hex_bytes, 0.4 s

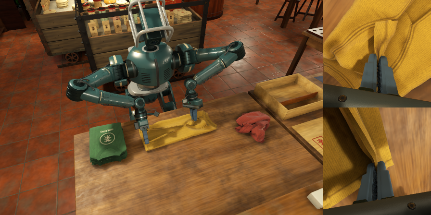R -97 865 662, 20 77 -61, 23 -64 -73, 3. L 173 859 819, 14 90 -40, -72 37 58, 4. Base. Camera 1691, -1 68 73, 100 2 0

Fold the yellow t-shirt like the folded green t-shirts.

7FF7B97D6800800800F65800800800800800800F5A800800800
